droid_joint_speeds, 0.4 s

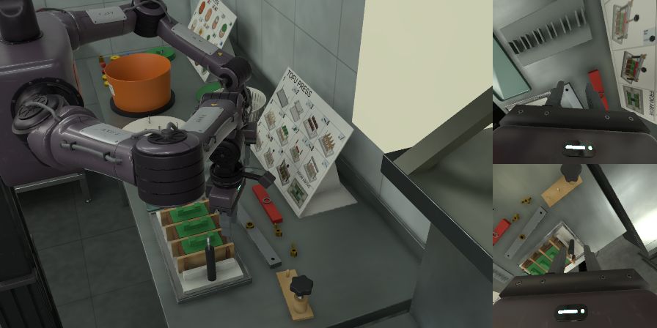R joints 111 61 -118 125 -76 3 8, 381 -249 232, 0 0 -100, -59 -81 0, 34. L joints 88 23 -114 75 -66 4 27, 538 136 111, 0 0 -100, 89 -45 -1, 42. Torso joints 882. Base. Camera 124 -1076 1008, 28 77 -58, 94 -35 -2

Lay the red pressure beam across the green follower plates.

[0.08, 0.07, -0.10, -0.23, 0.01, 0.06, -1.60, 0.69, -0.39, -0.81, 0.07, -1.29, 0.00, 0.14, 0.53, 0.61, 0.000, 0.000, 0.000, 0.000]
